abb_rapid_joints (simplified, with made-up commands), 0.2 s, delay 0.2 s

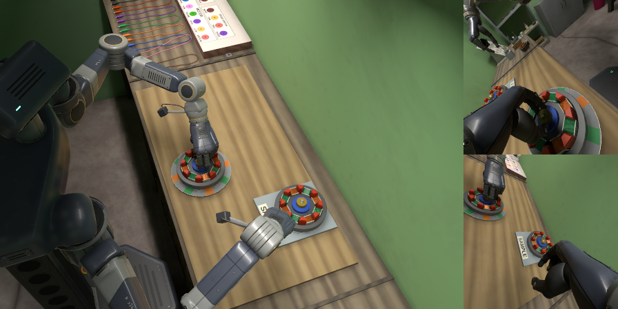R joints 66 79 -65 92 93 -81 -22, 500 -282 997, 0 0 -100, 71 70 0, 13, tips 15 28 124, 15 67 125, 6 44 74, -10 40 66, -21 39 60. L joints 49 81 -94 95 110 -62 -53, 435 99 877, 0 0 -100, 3 100 0, 23, tips 13 -28 124, 24 -67 126, 5 -65 125, -10 -43 56, -22 -42 51. Torso joints 523. Base. Camera 226 -745 2011, 22 58 -79, 94 -34 0
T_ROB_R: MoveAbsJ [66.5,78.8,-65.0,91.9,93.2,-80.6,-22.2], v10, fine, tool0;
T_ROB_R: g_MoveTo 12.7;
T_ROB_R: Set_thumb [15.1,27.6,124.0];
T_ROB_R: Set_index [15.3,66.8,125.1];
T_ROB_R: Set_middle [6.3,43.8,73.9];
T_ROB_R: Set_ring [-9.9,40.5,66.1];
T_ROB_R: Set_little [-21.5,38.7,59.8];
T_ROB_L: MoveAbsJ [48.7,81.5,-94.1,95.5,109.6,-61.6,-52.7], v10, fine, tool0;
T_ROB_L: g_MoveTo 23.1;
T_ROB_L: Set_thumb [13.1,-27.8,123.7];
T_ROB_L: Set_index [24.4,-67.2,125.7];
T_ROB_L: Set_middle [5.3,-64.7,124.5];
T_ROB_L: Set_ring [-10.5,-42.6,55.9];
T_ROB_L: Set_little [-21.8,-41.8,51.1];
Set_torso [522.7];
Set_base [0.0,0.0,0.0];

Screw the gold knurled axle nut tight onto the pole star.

T_ROB_R: MoveAbsJ [66.7,78.7,-65.0,92.2,93.2,-80.7,-22.0], v10, fine, tool0;
T_ROB_R: Set_thumb [15.3,28.3,124.1];
T_ROB_R: Set_index [15.2,66.7,125.0];
T_ROB_R: Set_middle [6.6,43.6,73.5];
T_ROB_R: Set_ring [-10.0,40.5,66.1];
T_ROB_R: Set_little [-21.2,38.7,59.8];
T_ROB_L: MoveAbsJ [47.5,80.8,-93.3,93.8,111.1,-65.0,-57.8], v40, fine, tool0;
T_ROB_L: g_MoveTo 8.2;
T_ROB_L: Set_thumb [10.6,-40.5,119.9];
T_ROB_L: Set_index [22.4,-55.2,122.7];
T_ROB_L: Set_middle [6.3,-59.7,122.5];
T_ROB_L: Set_ring [-10.7,-43.0,55.7];
T_ROB_L: Set_little [-21.4,-41.7,51.0];
Set_base [0.2,0.0,0.0];
